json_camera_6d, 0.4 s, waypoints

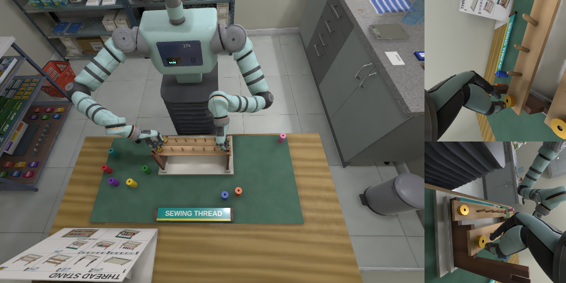R -241 24 861, 25 75 61, 87 -45 20, 2, tips 13 29 104, 13 50 105, 5 37 63. L 65 23 844, 44 52 73, 27 -86 44, 2, tips 13 -29 105, 14 -49 105, 5 -37 62. Base. Camera 913, -5 -48 -88
{"right": {"position": [-0.241, 0.024, 0.861], "rotation": [-0.423, -0.481, 0.768, 0.870, -0.451, 0.197], "gripper": 0.002, "thumb": [0.013, 0.029, 0.104], "index": [0.013, 0.050, 0.105], "middle": [0.005, 0.037, 0.063]}, "left": {"position": [0.065, 0.023, 0.844], "rotation": [-0.854, -0.003, 0.520, 0.272, -0.855, 0.441], "gripper": 0.002, "thumb": [0.013, -0.029, 0.105], "index": [0.014, -0.049, 0.105], "middle": [0.005, -0.037, 0.062]}, "base": [0.000, 0.000, 0.000]}

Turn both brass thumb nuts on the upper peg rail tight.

{"right": {"position": [-0.242, 0.025, 0.862], "rotation": [-0.443, -0.473, 0.761, 0.854, -0.480, 0.199], "gripper": 0.002, "thumb": [0.013, 0.029, 0.103], "index": [0.013, 0.049, 0.105], "middle": [0.005, 0.036, 0.063]}, "left": {"position": [0.065, 0.023, 0.845], "rotation": [-0.852, 0.011, 0.524, 0.268, -0.849, 0.455], "gripper": 0.001, "thumb": [0.013, -0.029, 0.104], "index": [0.013, -0.050, 0.105], "middle": [0.005, -0.037, 0.062]}, "base": [0.000, -0.001, 0.000]}
